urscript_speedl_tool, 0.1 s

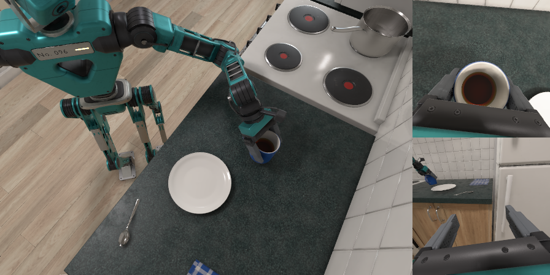R -647 672 146, 90 12 -41, -39 -13 -91, 94. L 200 695 300, 46 77 -45, -70 0 -71, 84. Camera 775, 1 90 44, 100 -1 0

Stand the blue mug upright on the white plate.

speedl(in_tool([0.000, 0.000, 0.000, 0.00, 0.00, 0.00]), a=5) # right
rq_move(0) # right
speedl(in_tool([0.035, 0.078, -0.066, -0.22, 0.01, 0.28]), a=5) # left
rq_move(54) # left
